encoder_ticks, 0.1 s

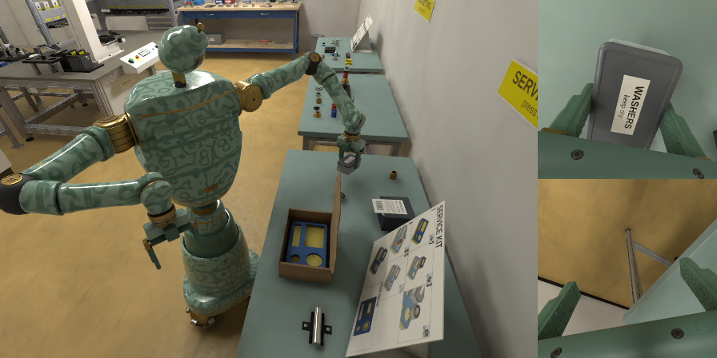R joints 103 55 -102 126 105 -94 101, 425 -219 191, 22 0 -98, 0 100 0, 110. L joints 11 106 -45 96 122 -53 -74, 307 596 90, 7 -2 -100, 98 18 6, 67. Torso joints 354. Base. Camera 1002 -275 853, -66 42 -62, 56 83 -4
3220,2673,886,3487,3248,980,3202,110,2170,3249,1532,3144,3432,1445,1206,67,354,0,0,2048

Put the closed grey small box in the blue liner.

3219,2674,887,3487,3247,980,3201,110,2142,3279,1578,3266,3352,1481,1394,57,354,0,0,2048
